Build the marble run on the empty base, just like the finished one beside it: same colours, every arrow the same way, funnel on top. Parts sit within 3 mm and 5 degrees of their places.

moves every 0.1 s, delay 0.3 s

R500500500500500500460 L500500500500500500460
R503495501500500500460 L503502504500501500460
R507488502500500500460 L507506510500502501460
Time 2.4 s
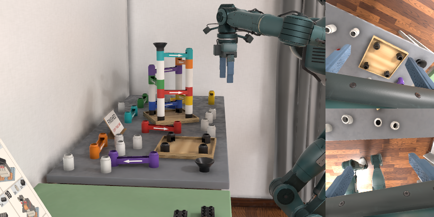C513 R568564714500600499492501600110e607520777 L556568634500600499506499400110e596523570

R512481503500500500460 L512512519500504503460
R516475504500500500460 L518518528500506504461
R516474504500500500465 L523523535500508505500
R512480503 L525525539500509506500
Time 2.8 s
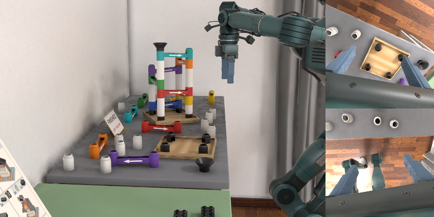C513 R570561714500600499492501600086e608520778 L558570637499600499504499400087e596523571

R507489501 L525525540501510507500
R503496500 L526525540501510506500
L526525541501510506500
L525525540501509506500
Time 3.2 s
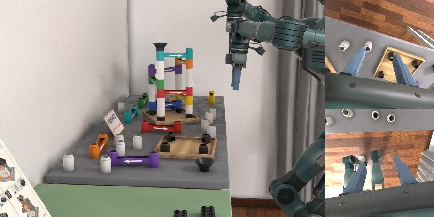C513 R575551716500600499492500600050e611517779 L568580652490600500492499400052e592526577

L526525540502509506500
L526525541502510506500
L526525541502510506500
L525526540503510506500
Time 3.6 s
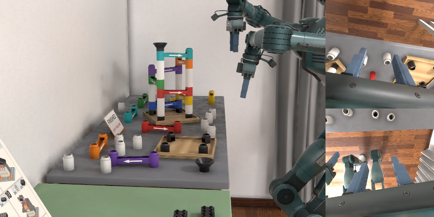C513 R576551716500600500492500600047e611517779 L579591669481598503478499402052e588530590

L523526536503509506500
L519526531503508505500
L514523522502507504500
L509519513501505503500
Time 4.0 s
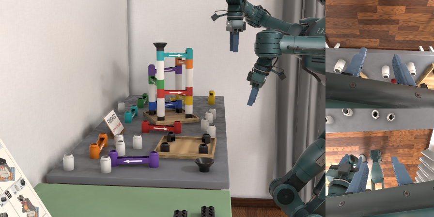C513 R576551716500600500492500600047e611517779 L590602687473596510463500407052e586535607

L504513506501503501500
hold
hold
hold
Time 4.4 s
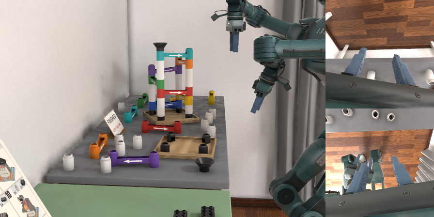C513 R576551716500600500492500600047e611517779 L596611695469594514456499410052e587540618

hold
L500500500 B504500498
B514499493
B528497486
B541495480
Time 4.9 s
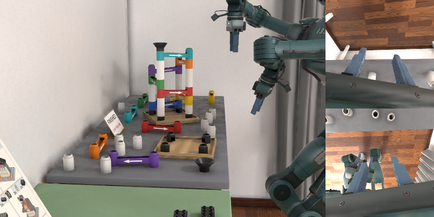C513 R576551716500600500492500600047e611517779 L596612696470594516455500411052e587541618

R498501501 B551493475
B558493471
B560492470
B560492470
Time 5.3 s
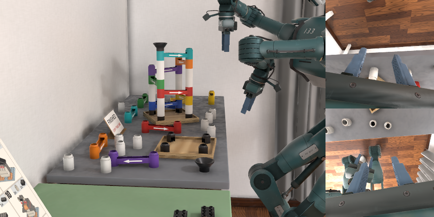C513 R565551721500600500497500600047e605517782 L584612700470594517451500413052e575541622

B556493472
B549494475
B538495480
B526497486
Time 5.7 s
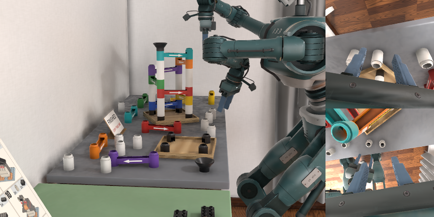C513 R544551732500600500506500600047e590517789 L561612710472594519443500418052e546541633

B513499493
hold
hold
hold
